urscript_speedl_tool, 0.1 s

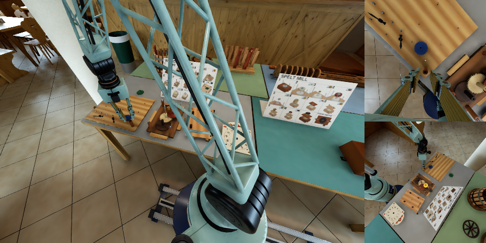R -341 574 512, 1 100 0, 93 -1 36, 36. Base. Head -30 50. Camera 671, 0 77 64, 100 0 0

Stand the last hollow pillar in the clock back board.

speedl(in_tool([-0.001, -0.002, 0.090, 0.00, 0.00, 0.00]), a=5)
rq_move(203)
set_base([0.000, 0.000, 0.00])
set_head([0.00, 0.00])
